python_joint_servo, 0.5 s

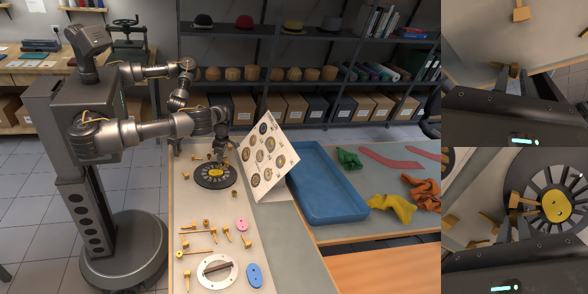R joints 92 -7 -115 60 -68 14 7, 585 -6 53, 1 0 -100, -47 -88 0, 14. L joints 97 9 -119 126 -63 -10 -11, 364 102 47, 0 0 -100, -56 -83 0, 24. Torso joints 747. Base. Camera 328 -964 904, 20 77 -61, 98 -20 7
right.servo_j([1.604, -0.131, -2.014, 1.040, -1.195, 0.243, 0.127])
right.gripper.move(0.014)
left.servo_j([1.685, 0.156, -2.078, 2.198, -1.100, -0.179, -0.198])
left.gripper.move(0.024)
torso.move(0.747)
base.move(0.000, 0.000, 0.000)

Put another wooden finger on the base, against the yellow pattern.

right.servo_j([1.606, -0.106, -2.005, 1.081, -1.195, 0.226, 0.139])
right.gripper.move(0.024)
left.servo_j([1.664, 0.155, -2.089, 2.183, -1.096, -0.199, -0.212])
left.gripper.move(0.009)
